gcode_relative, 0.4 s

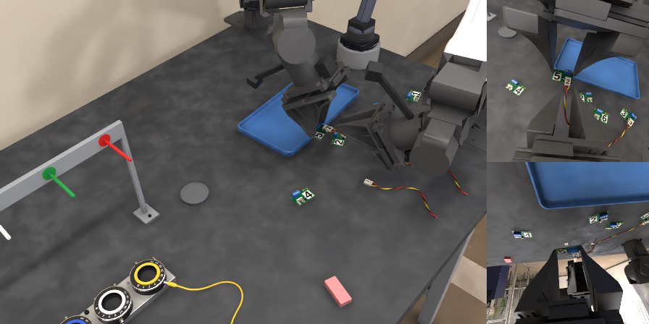R 338 161 81, -17 53 -83, -95 -30 0, 39. L 313 206 94, 24 -78 -57, -95 -30 1, 18. Camera 871 606 652, -45 -56 -69, -74 67 -5

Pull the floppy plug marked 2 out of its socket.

T1 G91 G1 X0.0 Y0.0 Z0.0 A0.0 B0.0 C0.0 S28.8
T2 G91 G1 X0.0 Y-0.3 Z0.1
